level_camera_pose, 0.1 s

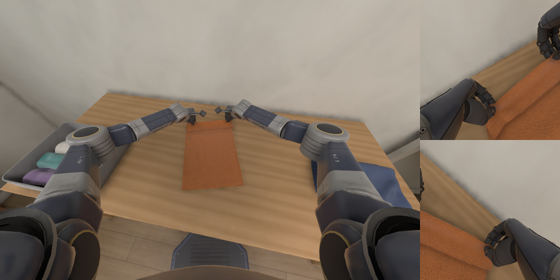R 104 583 608, -9 99 12, -3 -12 99, 1, tips 16 42 122, 21 58 125, 5 58 124, -13 55 122, -27 58 109. L -98 585 588, 9 99 11, -4 11 -99, 1, tips 15 -41 123, 20 -57 126, 4 -57 125, -13 -52 122, -28 -54 109. Base. Head 0 52. Camera 1426, 0 79 62, 100 0 0
R526646402491599512497488599001t500500500i500500500m500500500r500500500l500500500 L476646397509599511496511401001t500500500i500500500m500500500r500500500l500500500 B500500500 E500500

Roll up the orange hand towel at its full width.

R526645401490597522498478598000t501508497i500493498m500497499l500499500 L476645396509597521497521402000t502487495i500511496m500504498r500501500 E501500
